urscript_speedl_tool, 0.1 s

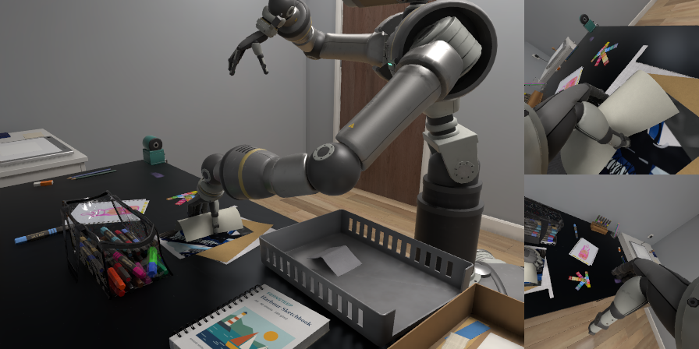R -41 76 1224, 0 100 0, -99 0 12, 81, tips 13 -10 103, 18 89 104, 3 90 105, -11 90 102, -24 88 86. L -153 450 985, 1 100 -2, 55 -2 -83, 64, tips 13 -3 106, 17 -79 106, 3 -80 106, -11 -77 102, -23 -78 91. Camera 467, -1 30 95, 100 3 0

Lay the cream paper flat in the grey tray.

speedl(in_tool([0.000, 0.000, 0.000, 0.00, 0.00, 0.00]), a=5) # right
rq_move(0) # right
set_thumb([0.000, 0.000, 0.000]) # right
set_index([0.000, 0.000, 0.000]) # right
set_middle([0.000, 0.000, 0.000]) # right
set_ring([0.000, 0.000, 0.000]) # right
set_little([0.000, 0.000, 0.000]) # right
speedl(in_tool([-0.001, 0.005, -0.057, 0.00, 0.00, 0.00]), a=5) # left
rq_move(41) # left
set_thumb([0.000, 0.000, 0.000]) # left
set_index([0.000, 0.000, 0.000]) # left
set_middle([0.000, -0.001, 0.010]) # left
set_ring([0.000, 0.000, 0.000]) # left
set_little([0.000, 0.000, 0.000]) # left
